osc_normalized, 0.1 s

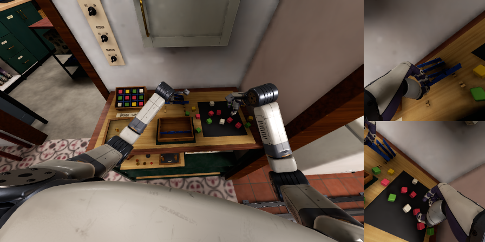R 588 -155 154, 0 0 -100, 97 24 0, 21, tips 15 21 124, 16 72 125, 6 44 75, -10 40 66, -21 39 59. L 652 190 80, 8 2 -100, -97 -24 -8, 0, tips 15 -39 124, 24 -53 125, 6 -53 125, -10 -41 58, -21 -40 53. Base. Camera 122 14 643, 57 11 -81, 20 -98 0

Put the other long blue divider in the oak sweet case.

[0.000, 0.000, 0.000, 0.000, 0.000, 0.000, 0.56, 0.000, 0.000, 0.000, 0.000, 0.000, 0.000, 0.000, 0.000, 0.000, 0.000, 0.000, 0.000, 0.000, 0.000, 0.000, -0.129, -0.034, 0.022, 0.000, 0.000, 0.000, 1.00, 0.000, 0.000, 0.000, 0.000, 0.000, 0.000, 0.000, 0.000, 0.000, -0.006, -0.007, -0.006, -0.001, -0.003, -0.006, 0.000, 0.000, 0.000]
